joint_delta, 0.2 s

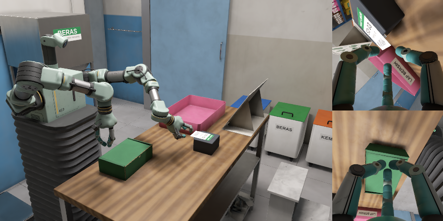R joints 128 24 -128 105 -80 76 60, 468 -124 1042, 0 0 -100, -95 33 0, 8, tips 0 -12 147, 10 6 146, -10 6 147. L joints 105 12 -136 71 -135 100 -83, 662 294 965, 29 71 -64, -24 -60 -77, 36, tips 0 26 147, 22 -13 147, -22 -13 147. Torso joints 362. Base. Camera 1236 -998 1664, -44 81 -38, 88 48 1

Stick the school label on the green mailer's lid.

R500500500500500500500501t500500500i501500500m500500500 L462500498459494476504501t500500500i500500500m500500500 B500500500
